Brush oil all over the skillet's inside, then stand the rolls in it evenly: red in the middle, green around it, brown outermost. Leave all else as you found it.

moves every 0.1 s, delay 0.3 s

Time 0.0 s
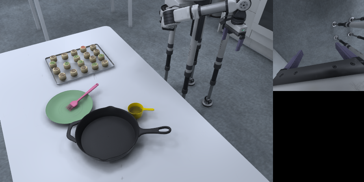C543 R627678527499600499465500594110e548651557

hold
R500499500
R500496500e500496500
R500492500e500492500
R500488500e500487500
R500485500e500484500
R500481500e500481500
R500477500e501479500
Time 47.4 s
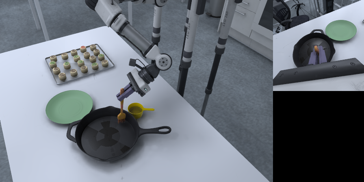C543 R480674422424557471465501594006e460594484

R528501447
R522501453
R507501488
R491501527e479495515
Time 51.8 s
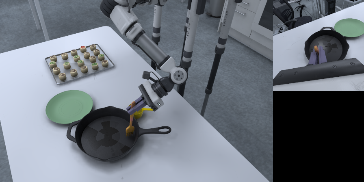C543 R491674401421554471466500594006e478596469

R479502552e470489525
R481502546e477492521
R493502510e494500505
R506502472
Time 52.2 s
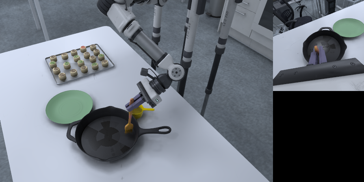C543 R489674408422555470465502594006e473594473

R512502446
R513502440
R514502440
R514502448
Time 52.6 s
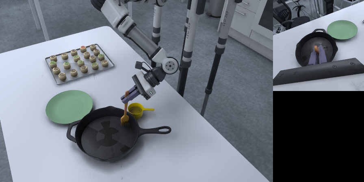C543 R486674414421555472466499594006e470594476

R503502484
R489502524
R476502549
R470502554
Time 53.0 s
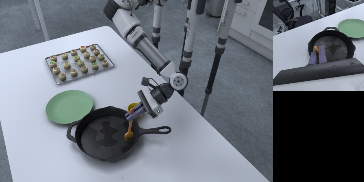C543 R491674391421555473467498594006e482600466

R469502553
R469502553
R472502555e470488532
R478502550502501501500
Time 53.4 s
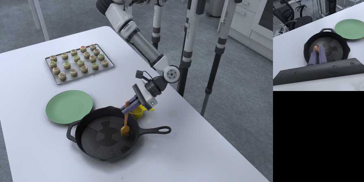C543 R484674404422555470465502594006e472595474

R493502516
R507502478
R514502453
R514502446
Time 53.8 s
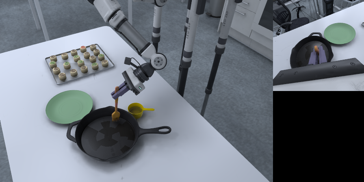C543 R474674424422555470465502594006e460589486

R512502446
R512502445
R512502445
R512502445
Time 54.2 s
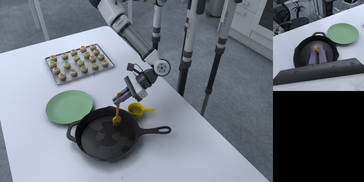C543 R477674411421555473466498594006e467592478

R514502447498499499500
R514502455
R504502489
R490502527
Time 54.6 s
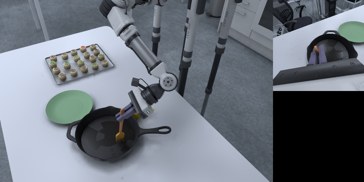C543 R482674390421554473467498594006e478599468

R478502550
R473502556
R472502555e462485531
R472502555
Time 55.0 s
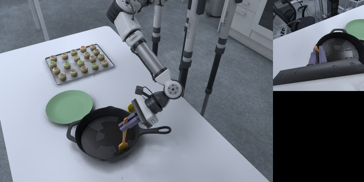C543 R484674384421554470465501594006e482600466

R471502555
R472502556
R474502557
R479502551e475495533
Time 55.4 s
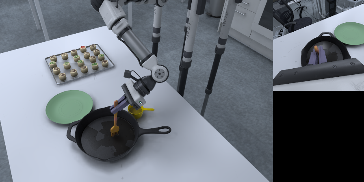C543 R474674405422555470465502594006e466593479

R493502518e485512514
R507502480e503519488
R514502455e517516472
R514502448e520515471
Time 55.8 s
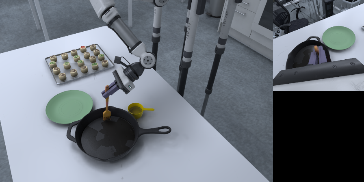C543 R464674426422555470465502594006e455588493

R513502449
R512502449
R513502449
R513502448
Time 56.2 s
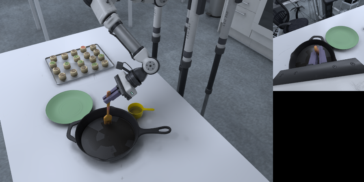C543 R468674414421555473466498594006e459594485

R513502448
R513502449
R515502450
R515502457
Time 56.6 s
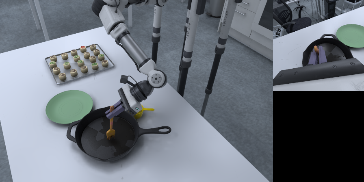C543 R472674394421555473466498594006e470600474

R504502491
R490502527
R478502551
R473502556
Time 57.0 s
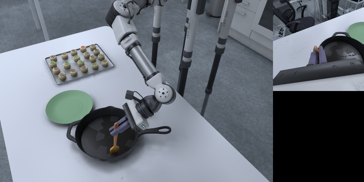C543 R478674375421554473467498594006e484606464

R472502555e460485533
R472502555
R472502556
R472502556
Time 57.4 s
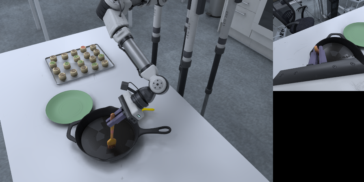C543 R472674389422554470465502594006e471600473

R474502556
R477499553
R482481535503501497500e479485538
R489462514504501494500e483484536
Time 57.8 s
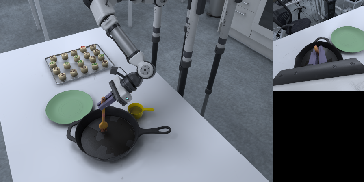C543 R461674410422555470465502594006e457594487

R505457503503500493500e493484523
R524466504502500495500e502484507
R541482507e509491490
R551494510e513498478
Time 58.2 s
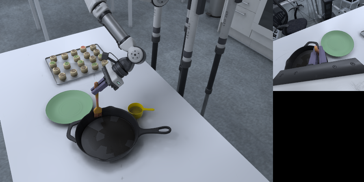C543 R454667424424559472466500594006e449588502

R555501511e516504472
R555502511e520503469
R555502511e526499467
R552501511
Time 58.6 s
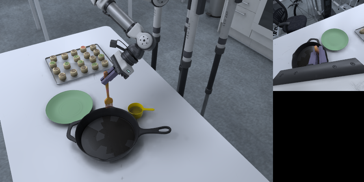C543 R468658427427563473466500594006e452584500

R534501507
R513501503
hold
hold
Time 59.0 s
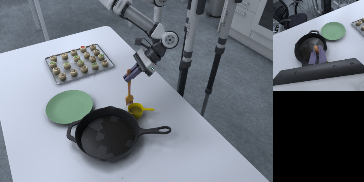C543 R490658431427562473466500594006e461584488

hold
R500516499501500499500
R500532499501500498500
R500542499501499498500
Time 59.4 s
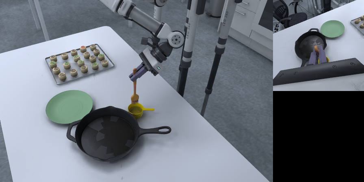C543 R494658432427563473466500594006e463585486

R501539500501499498500
R500525501
R500506500500500499500
R500479500
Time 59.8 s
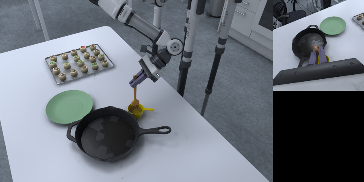C543 R494669432428564474466500594006e463590483

R499459497500500499500
R494455485500500499500e497477513
R488467471500500498500
R482483458501500498500
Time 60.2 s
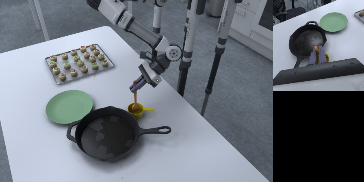C543 R494672432429565474465500594006e463592482

R479494451501500498500
R479499448501500497500
R479500447
R478501447500499497500
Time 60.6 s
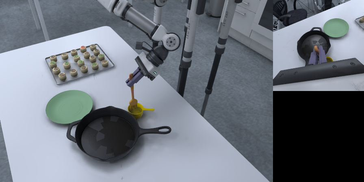C543 R489658422430567475466500594006e462585486

R478502448500499497500
R479503449500499497500
R481507452500499498500
R486520466
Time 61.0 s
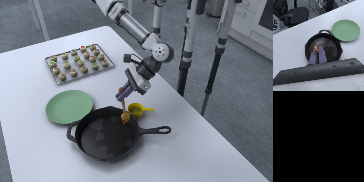C543 R481658401432570476466499594006e465589481

R492532481500500499500
R497539493
R500538498
R501525500
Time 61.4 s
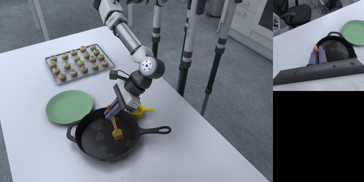C543 R473661382435572477466500594006e471596474

hold
hold
R507502480
R513502466
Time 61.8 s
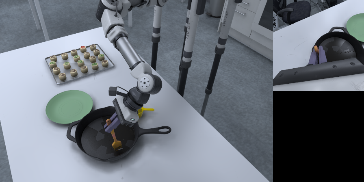C543 R472675381435572477466500594006e472604472

R507502486
R493502521
R482502544
R477502550501500500500e459487533
